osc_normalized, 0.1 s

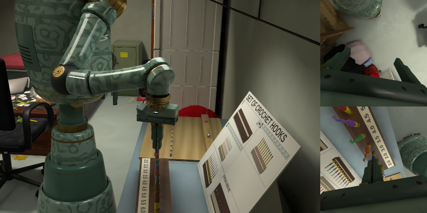R 2 -569 134, 0 0 -100, -61 80 -1, 2. L 300 213 19, 0 0 -100, 0 100 0, 110. Base. Camera -597 -1326 566, 59 74 -31, 78 -62 2

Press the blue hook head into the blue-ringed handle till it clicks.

[0.000, 0.001, 0.025, 0.000, 0.000, 0.000, 1.00, 0.000, 0.000, 0.000, 0.000, 0.000, 0.000, -1.00, 0.000, 0.000, 0.000]
